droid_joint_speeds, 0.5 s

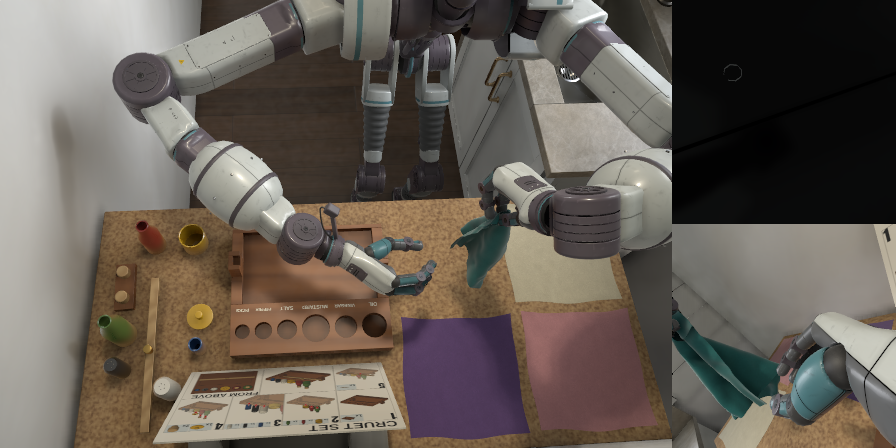R joints -68 112 84 117 159 -24 0, 620 -86 202, -36 88 -30, 93 38 -1, 28, tips 22 34 153, 30 83 154, 6 82 154. L joints 125 27 -70 88 137 -112 -80, 604 30 372, 1 -1 -100, 94 35 0, 0, tips 22 -50 151, 30 -69 153, 6 -68 153. Torso joints 438. Base. Camera 992 -303 1214, -40 4 -91, 3 100 3

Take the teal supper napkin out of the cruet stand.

[0.03, 0.11, -0.03, -0.11, 0.18, -0.17, -0.17, 0.76, 0.000, 0.000, 0.000, 0.000, 0.000, 0.000, 0.000, 0.000, 0.000, 0.13, -0.04, -0.20, -0.05, 0.09, -0.10, -0.38, 1.00, 0.000, 0.000, 0.000, 0.000, 0.000, 0.000, 0.000, 0.000, 0.000, 0.001, 0.000, 0.000, 0.000]
